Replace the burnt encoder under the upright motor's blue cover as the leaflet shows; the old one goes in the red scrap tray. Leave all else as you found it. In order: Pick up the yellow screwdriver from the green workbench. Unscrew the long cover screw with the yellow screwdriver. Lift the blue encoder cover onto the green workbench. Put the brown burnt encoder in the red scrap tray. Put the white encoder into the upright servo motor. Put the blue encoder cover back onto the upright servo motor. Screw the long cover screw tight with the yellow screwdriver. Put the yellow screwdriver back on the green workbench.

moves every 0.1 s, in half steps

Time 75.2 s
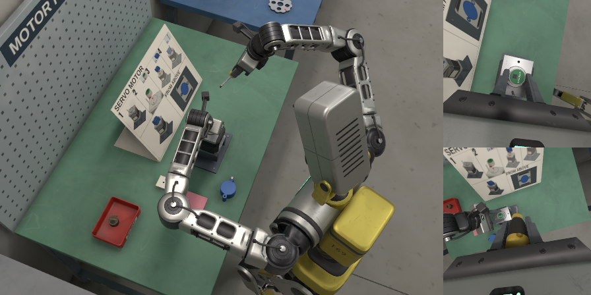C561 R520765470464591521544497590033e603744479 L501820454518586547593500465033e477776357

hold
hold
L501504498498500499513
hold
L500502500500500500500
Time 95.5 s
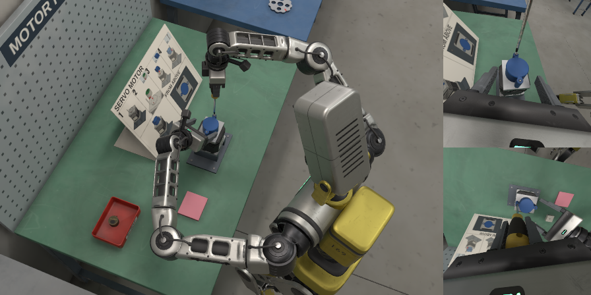C561 R505781462500600500514500401033e575742464 L496813448549557566581499441080e473791340

R499500502500378500500
R499500502500380500500
R498500501500380500500e495508503
R496498501500380500500
R496500499500380500500
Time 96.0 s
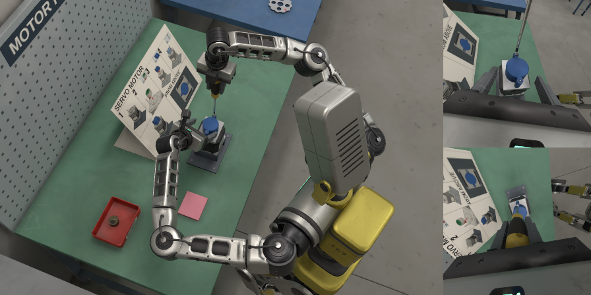C561 R504780463500600500595500469033e574745465 L496813448549557566581500441080e473791340

R498500499500380500500
R498500499500378500500
R498500499500378500500
R499500498500380500500
R499500498500388500500e498502499
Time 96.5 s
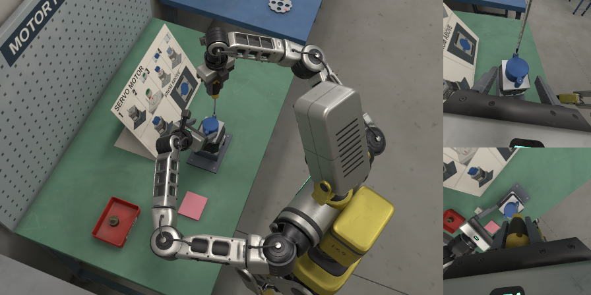C561 R504781462500600500570500571033e572748466 L496813448549557566581499441080e473791340

R499510498500428500500
R500518500500482500500
R501514502500546500500
R501508502500594500500
R499508502501616498500
